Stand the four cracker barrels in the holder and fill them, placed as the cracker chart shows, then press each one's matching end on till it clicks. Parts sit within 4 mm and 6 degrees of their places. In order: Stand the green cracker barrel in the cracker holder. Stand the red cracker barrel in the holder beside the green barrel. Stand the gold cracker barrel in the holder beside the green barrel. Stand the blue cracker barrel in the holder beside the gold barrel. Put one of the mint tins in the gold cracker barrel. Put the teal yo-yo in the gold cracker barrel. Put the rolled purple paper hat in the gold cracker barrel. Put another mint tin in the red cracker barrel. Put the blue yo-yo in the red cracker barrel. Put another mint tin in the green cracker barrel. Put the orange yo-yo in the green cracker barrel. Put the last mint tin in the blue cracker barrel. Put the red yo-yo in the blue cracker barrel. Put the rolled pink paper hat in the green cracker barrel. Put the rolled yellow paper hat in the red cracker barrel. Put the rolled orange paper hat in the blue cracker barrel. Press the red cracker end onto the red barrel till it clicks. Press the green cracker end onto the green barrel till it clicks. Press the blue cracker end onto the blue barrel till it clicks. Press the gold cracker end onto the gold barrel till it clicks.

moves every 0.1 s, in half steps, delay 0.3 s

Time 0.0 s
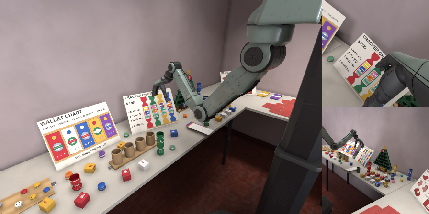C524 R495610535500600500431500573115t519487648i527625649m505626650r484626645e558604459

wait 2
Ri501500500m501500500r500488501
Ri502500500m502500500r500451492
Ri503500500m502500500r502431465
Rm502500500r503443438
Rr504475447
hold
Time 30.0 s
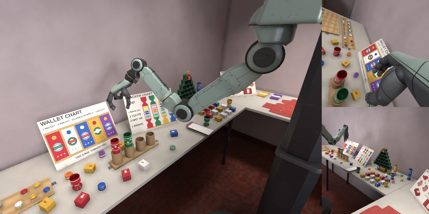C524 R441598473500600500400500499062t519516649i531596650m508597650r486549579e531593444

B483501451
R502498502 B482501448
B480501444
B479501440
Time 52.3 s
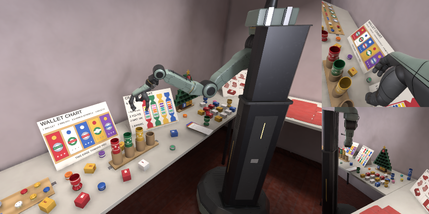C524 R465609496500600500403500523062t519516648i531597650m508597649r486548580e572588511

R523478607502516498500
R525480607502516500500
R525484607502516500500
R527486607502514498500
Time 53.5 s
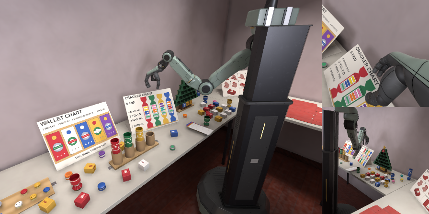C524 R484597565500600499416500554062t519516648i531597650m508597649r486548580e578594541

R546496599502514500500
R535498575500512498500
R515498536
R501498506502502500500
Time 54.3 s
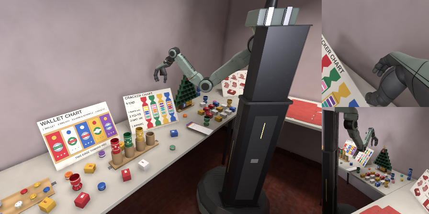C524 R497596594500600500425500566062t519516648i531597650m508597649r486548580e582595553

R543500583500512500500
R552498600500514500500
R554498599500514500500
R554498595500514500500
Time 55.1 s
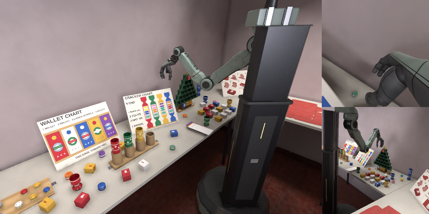C524 R512595621500600500435500576062t520516648i531597650m508597649r486548580e590595567

R562504588502514500500
R562502588502514500500
R564504587500514500500
R566506587500514500500
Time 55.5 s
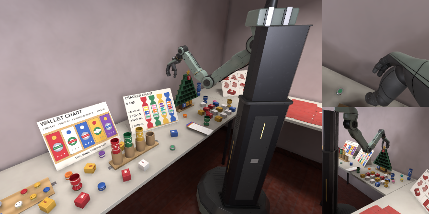C524 R526596641500600500444500583062t520516648i531597650m508597649r486548580e596594576

R568506584502516500500
R569508582502516500500
R569508582502514500500
R571510580502514500500
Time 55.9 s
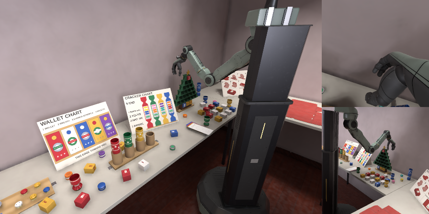C524 R540597661500600499453501588062t520516648i531597650m508597649r486548580e603592584

R573512579502514500500
R574514577500514500500
R576516577502516500500
R576518575502516500500
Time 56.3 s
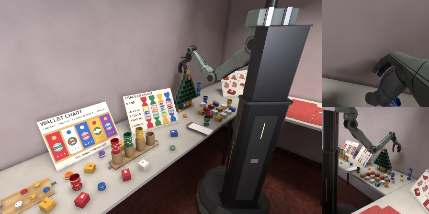C524 R556599678500600500463501593062t520516648i531597650m508597649r486548580e610589592

R576520573502514500500
R577524570502514500500
R577530568502514500500
R576536564502514502500
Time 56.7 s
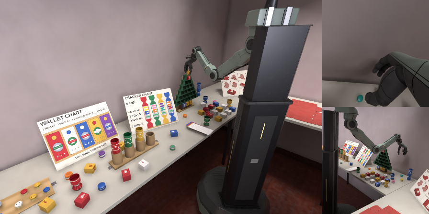C524 R573603695501600499474501597062t520516648i531597650m508597649r486548580e617586599

R576542562502514502500
R573552557502514500500
R565562550502512500500
R550568537502510500500
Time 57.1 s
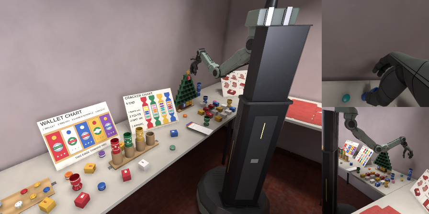C524 R591611710500600499484501599062t520516648i531597650m508597649r486548580e625582605

R534564526
R517556515504504499500
R505544505
R500526500
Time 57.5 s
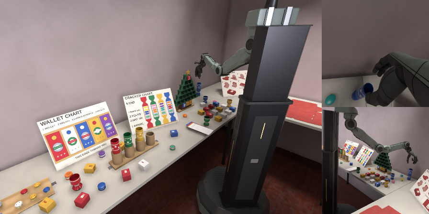C524 R604624720500600499492501600062t520516648i531597650m508597649r486548580e630580608

R500508500
R500500500500500500500
hold
hold
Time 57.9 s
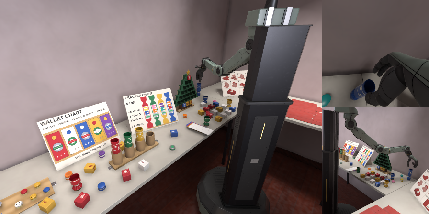C524 R606632721500600500494500600062t520516648i531597650m508597649r486548580e631581607

R504516497
R505536497
R506548499
R502548500
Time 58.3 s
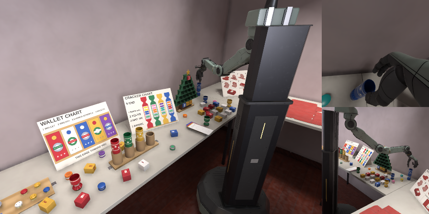C524 R606633721500600500494500600062t520516648i531597650m508597649r486548580e631581607

R500540500
R500530500
R500514500
hold
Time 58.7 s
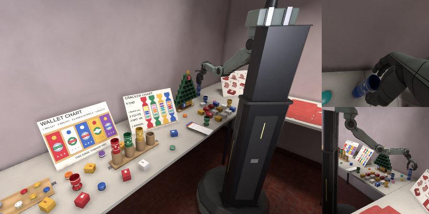C524 R607643721500600500494500600062t520516648i531597650m508597649r486548580e631581607

hold
hold
Rt500502500i500498500m500499500
Rt500505500i500495500m500496500
Rt500505500i500495500
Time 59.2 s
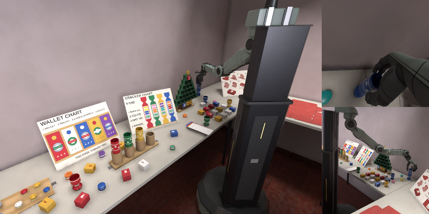C524 R607645721500600500494500600061t520516648i531596650m508597649r486548580e631581607

Rt500504500i500495500m500496500
Rt500504500i500495500m500496500
Ri500495500m500496500
Rt500504500i500495500m500496500
Rt500504500i500495500m500496500
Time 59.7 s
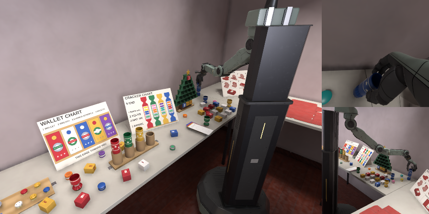C524 R607645721500600500494500600050t520521649i531590650m508591649r486548580e631581607

Rt500504500i500495500m500496500
Rt500499500i500499500m500496501
Rt500501500i500499500m500501501
Rt500506499i500497499m500500499r500500499
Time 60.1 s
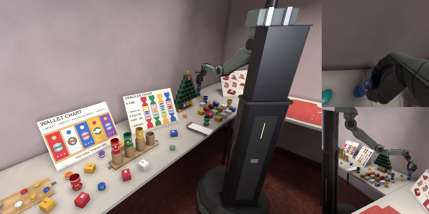C524 R607645721500600500494500600041t520524649i531584650m508586650r486548580e631581607

Rt501510499i499495499m500498499r500500496
Rt501511498m500496498
R500496500i499495499m500496499r500500496
R500474498t501510498i500493499m500495499r500500497
R499448496r500500497
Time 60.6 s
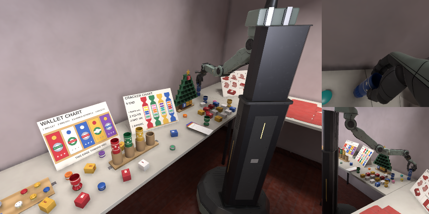C524 R607645721500600500494500600040t520526649i531584650m508586650r486548577e631581607

R494426491500500502500r500501497
R490414482
R481408467500500502500r500501497
R473410454501500504500
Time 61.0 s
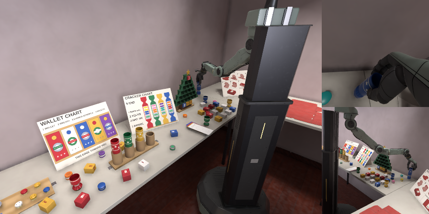C524 R607637720500600500494500600039t520526648i531583650m508585650r486548573e631583606

R461424438499498504500r500501497
R455436429497498507500
R450446424497500507500
R446452421497500507500r500501499
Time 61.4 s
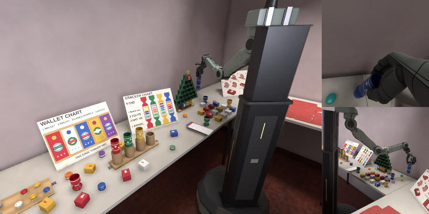C524 R602618712497600502494498600039t520526648i531583650m508585650r486550569e629588601

R439458420497498507500
R436462423499496504500
R432462426499494504500
R429458431499492506500
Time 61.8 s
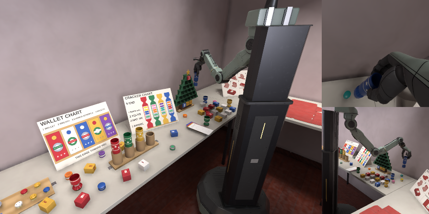C524 R590606696492600502494497600039t520526648i531583650m508585650r486551567e624595593

R427458433501488506500
R426458435503486504500
R424458434503484504500
R423460432503482505500
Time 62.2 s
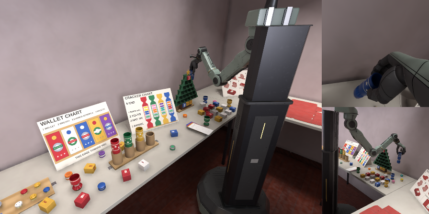C524 R575597680488599503489495599039t520526648i531583650m508585650r486551567e618597588

R428466427505480505500
R432470424505478505500
R437472421503476505500
R441474418503476505500
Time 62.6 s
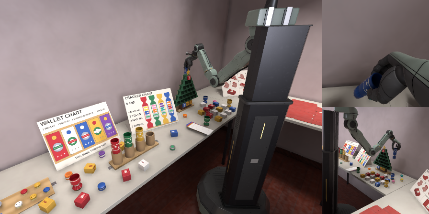C524 R558588665485599506477491597039t520526648i531583650m508585650r486551567e610597583

R444476413503476505500
R448478411504476507500
R451478410502476508500
R455478407500474508500
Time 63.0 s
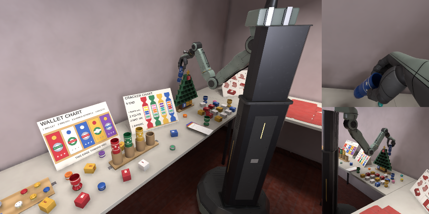C524 R544582648480598507461486591039t520526648i531583650m508585650r486551567e605599576

R457480407500474508500
R459482406500476508500
R459482406500476508500
R460482404500476508500
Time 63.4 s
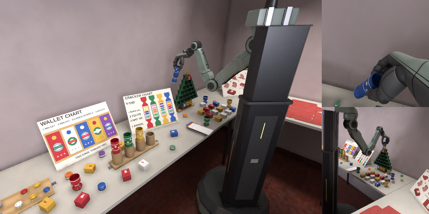C524 R533577627473596505446481582039t520526648i531583650m508585650r486551567e601601569

R460486404498478509500
R461490406498478509500
R461494406497478507500
R460500404496480503500
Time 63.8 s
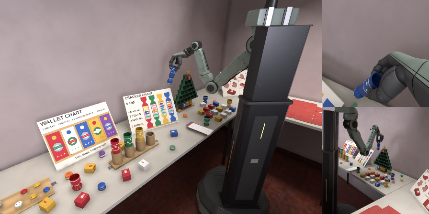C524 R523573606467594500433477571039t520526648i531583650m508585650r486551567e598603562

R459506404496480501500t502510498i498493498m500497499
R457512405496480501500
R457518407496480499500
R459524406497480496500
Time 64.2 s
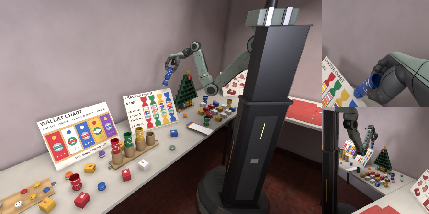C524 R514573585464593493424475560039t520526648i531583650m508585650r486551567e595604554

R459528408497482496500
R461532408497484495500
R461532408498484492500
R461530408498484492500
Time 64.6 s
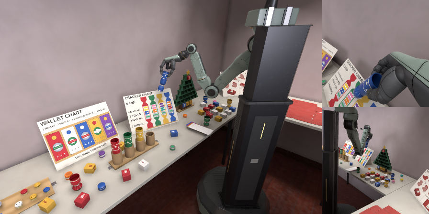C524 R504577564468594487415478548039t520526648i530583650m508585649r486551567e592605544

R461528406498486492500
R461526406498488492500
R462522403498488492500
R464522403500488492500
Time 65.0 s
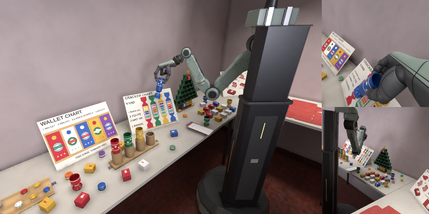C524 R495584543476595482409484538039t520526648i530583650m508585649r486551567e589604535

R464526403500490492500
R467530405498490492500
R471540408498490492500
R477552413501492494500
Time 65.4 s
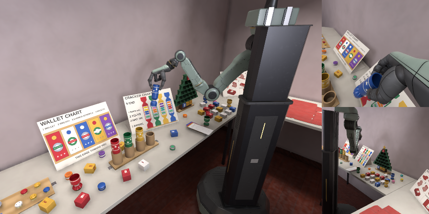C524 R487590521485597480405491530039t520526648i530583650m508585649r486551567e584601526

R479564427501494496500
R484574442499494496500
R491576463497496496500
R496570480
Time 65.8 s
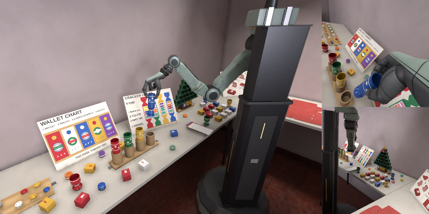C524 R481600501492598480403497523039t520526648i530583650m508585649r486551567e583600517

R498558492500500500500
R500544498t500510499i500494499
R500524500
hold
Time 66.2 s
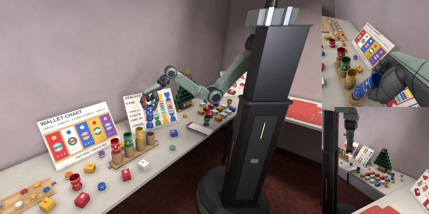C524 R479616494496598479402500521039t520526648i530583650m508585649r486551567e587603516

hold
hold
R502508500498498500500
R500516502496498501500
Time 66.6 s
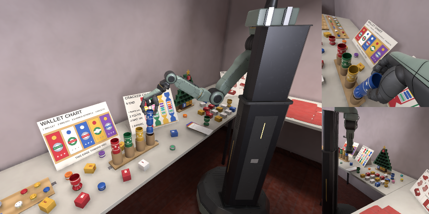C524 R478620493496598479402500521039t520526649i531583650m508585649r486551567e588604516

R501512506
R502504510
R502502512
R502502512
